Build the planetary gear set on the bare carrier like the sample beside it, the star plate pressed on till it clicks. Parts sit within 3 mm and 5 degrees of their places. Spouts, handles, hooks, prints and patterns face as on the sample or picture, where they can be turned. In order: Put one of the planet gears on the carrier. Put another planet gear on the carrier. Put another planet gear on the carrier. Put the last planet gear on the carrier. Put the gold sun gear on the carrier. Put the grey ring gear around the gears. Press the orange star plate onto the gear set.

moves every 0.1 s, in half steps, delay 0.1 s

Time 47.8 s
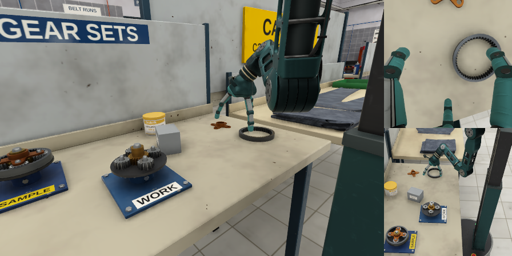C518 R544551435498599517596506474148t500416653i573542653m427542653e551515356

R586546544473518498500
R567548533483514499500
R543542520493508499500
R519526508498504499500
hold
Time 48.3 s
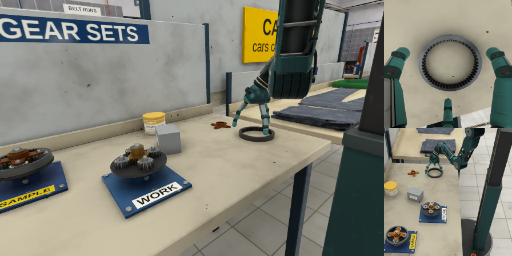C518 R561562443500600499593500462148t500416653i573542653m427542653e558511374

R498500499
hold
hold
hold
R501514498t500502501i498499501m502499501
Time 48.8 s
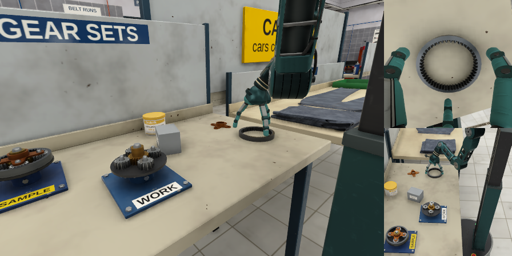C518 R562562443500600500592500462148t500416653i573542653m427542653e558511374

R501530498t500508502i489494503m511494503
R501534498t500502500i498499501m502499501
R502526501500498500500t500508502i489494503m511494503
R502514501t500514503i482489504m519489504
Rt500515503i479488504m521488504
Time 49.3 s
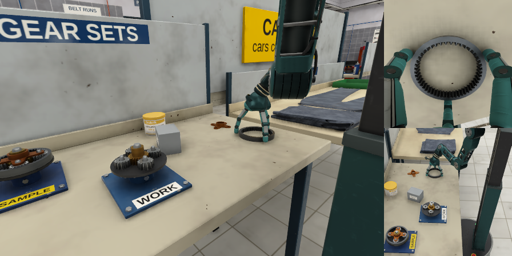C518 R562568443500600499593500463137t500423655i566538655m433539655e558511374

Rt500508501i487492502m514492503
Rt500517502i475485503m527485503
Rt500532502i456475499m546474500
R497488497t500538502i449471497m552470497
R491466495503498500500t500537501i449471496
R471442488508494499500t500537501
R445426475516492500500
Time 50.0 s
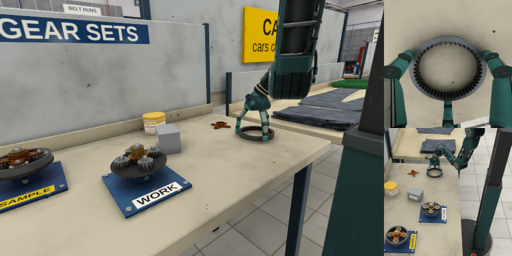C518 R561566442500600500593500463132t500426655i564537655m435538655e557511373

R424430460523490501500i449471496
R414438454530488502500
R410450448533486504500
R410456448533486507500
R412462447529486512500
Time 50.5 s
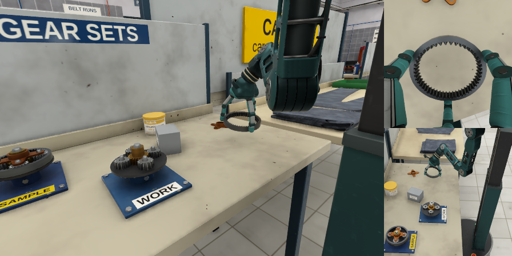C518 R543551434499598521596507473132t500426655i564537655m435538655e551515354

R412464447522484514500
R411468444515482513500
R413470442505482512500
R412472439498484512500
R414472438494484510500
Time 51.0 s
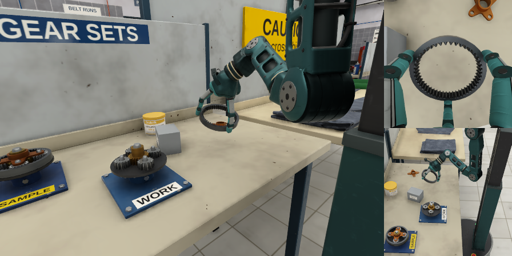C518 R519543420485592536597520489132t500426655i564537655m435538655e551514334

R415476436494482510500
R416478435492482509500
R416478432491482505500
R417480431484482500500
R417482431480484493500
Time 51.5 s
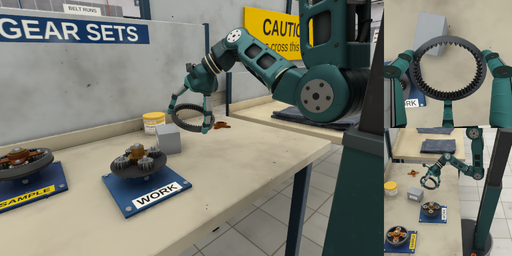C518 R497537403474593528596527502132t500426655i564537655m435538655e558513333

R417484431476484485500
R417488428477486478500
R418492426481486473500
R421496423483488473500
R425502421487488476500
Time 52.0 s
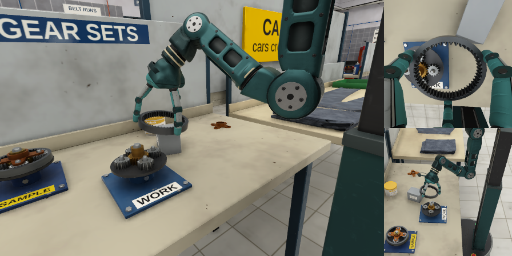C518 R478535386484598509598515510132t500426655i564537655m435538655e548515350

R437512429491490482500
R457522448495492491500i449472496m552471496
R478522471i449472496m552471496
R491510489499498502500i449472496m552471496
Ri449472496m552471496
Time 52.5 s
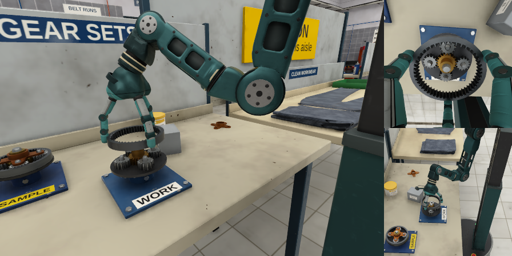C518 R462539368501600500598499518132t500426655i564537655m435538655e534514354

Ri448472496m552471496
Ri448472496m552471496
R503498500i448472496m552471496
R503500500500498500500i448472496m552471496
R503508500i448472496m552471496
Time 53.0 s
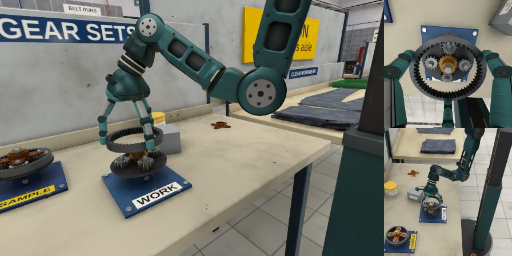C518 R462540368500600500598500519132t500426655i564537655m435538655e535514353

R503522500i448472496m552471496
R503530500i448472496m552471496
R501530498i448472496m552471496
R500524500i448472496m552471496
R500518500i448472496m552471496
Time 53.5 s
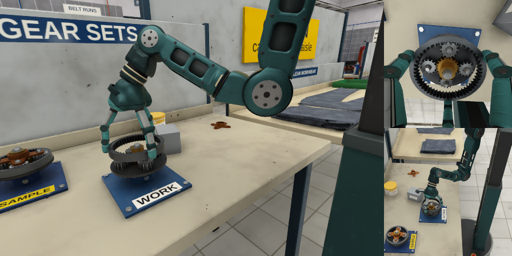C518 R462546368500600500598500519132t500426655i564537655m435538655e537514353

R500514500t500531502i456477499m544476500
R501512498t500526502i462480501m539479501
R503518500t500523503i466483502m535482503
R503524500t500521503i469484503m532483503
R503528500t500511502i484492503m516492503
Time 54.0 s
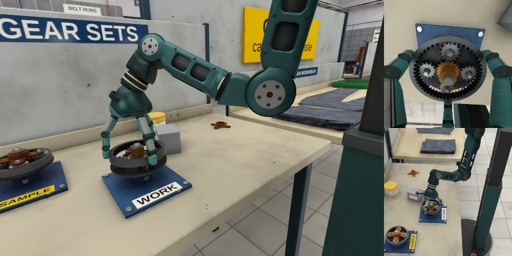C518 R462550368500600499598500519133t500425655i564537655m435538655e538514353

Rt500501500i500500501m501500500
Rt500499500i501500500m500500501
Rt500499500i501501500m500500501
Rt500499500
Rt500499501
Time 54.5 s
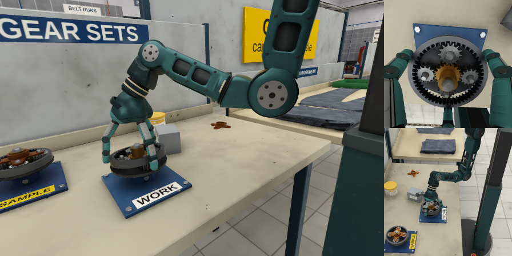C518 R462553368500600499598500519139t500422654i567539655m431540654e539514352

Rt500499501m502499501
Rt500499501i499499501m503499501
hold
Ri498499501m503498501
Ri499500500
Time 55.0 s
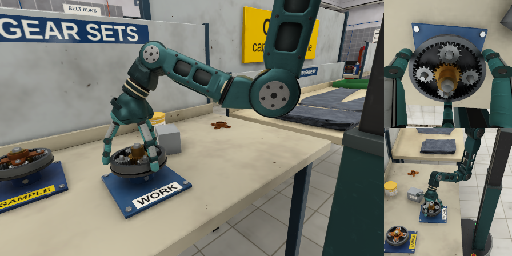C518 R462553368500600500598500519140t500420655i567538655m432539655e540515352

Rt500501500
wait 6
Rm503499501
hold
hold
Rt500494497i508505497m493504497
Rt500493497i509505496m492505496
Rt500495497m492505496
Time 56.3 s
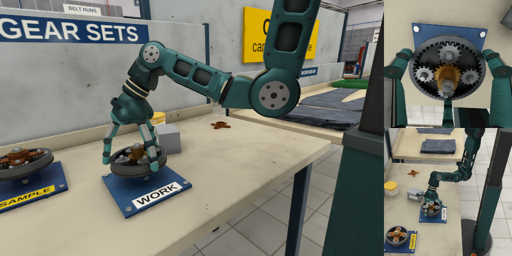C518 R462553368500600500598500519141t500420654i567539655m432539655e540515352

Rt500499500i502501499m497502499
Rm501500500
hold
Rt500501500
hold
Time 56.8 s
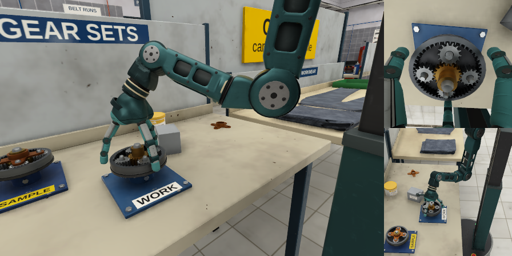C518 R462553368500600500598500519148t500416653i574542652m427542652e540515352

hold
R500476500
R502452504t500503500i497498500m503498500
R512444520500506503500t500508500i492496500m508495500
R526452540500510506500t500512500i490494500m511494500
R541466566505516512500t500511500i490494500m511494500
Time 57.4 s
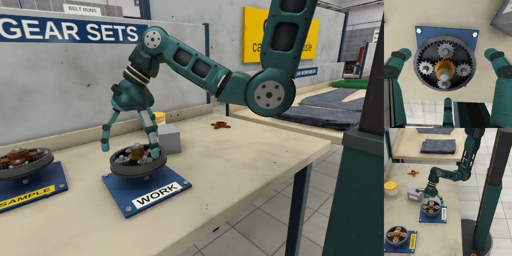C518 R464545370499600500599501517140t500421653i568539653m433539652e538514353

R554480585509520521500t500508500i490494500m510494500
R559492591512522526500t500505500i490494500m511494500
R557496587517522527500t500505500i490494500m511494500
R556500583519522524500t500506500i490494500m511494500
R553504583520524522500t500507500i490494500m511494500
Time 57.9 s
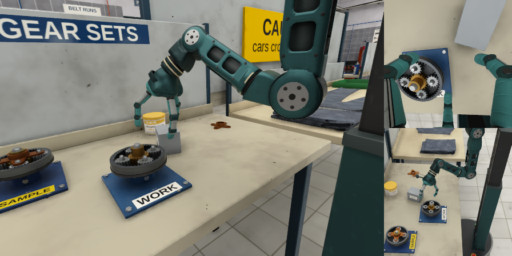C518 R477540392479597511598521500108t500434653i553531653m449530652e551515348

R554506588519526518500t500508500i490494500m511494500
R558508593518528513500t500509500i490494500m510494500
R558510596513530506500t500509500i490494500m510494500
R558512596509530502500t500509500i490494500m505497500
R557512597504530501500t500508500i495497500m504498500
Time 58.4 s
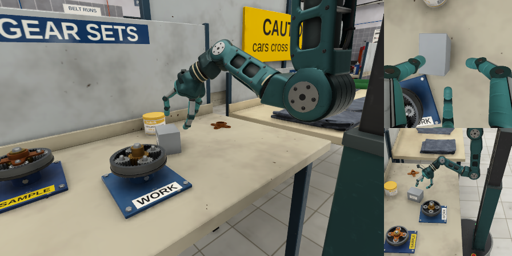C518 R491542416473591530592534481077t500446653i538522653m464521652e555515340

R557514597503530500500t500511500i495497500m504498500
R557516597501530498500t500512500
R557516597500530497500t500503499i494497499m505497499
R557518597491528495500t500513496i481489493m519489493
R555518596484528491500t500504500i500500499m500500501
